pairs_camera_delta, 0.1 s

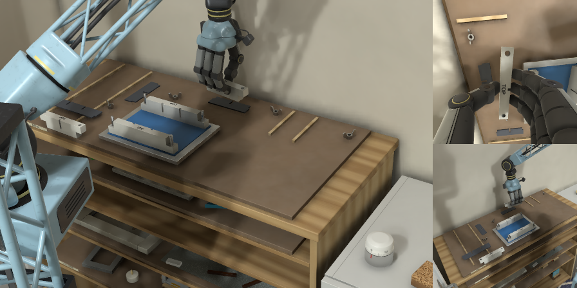R 17 -166 1894, 5 86 51, -68 40 -61, 14, tips 0 -20 175, 30 18 178, 0 18 178, -30 18 178. Camera 1010, -6 -84 -54

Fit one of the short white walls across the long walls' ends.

position x=-16 y=+8 z=-19 rotation rx=+1.4 ry=+14.8 rz=+9.4 grip=-14 thumb thumb_x=+0 thumb_y=+18 thumb_z=-8 index index_x=+0 index_y=-9 index_z=-3 middle middle_x=+0 middle_y=-9 middle_z=-3 ring ring_x=+0 ring_y=-10 ring_z=-3
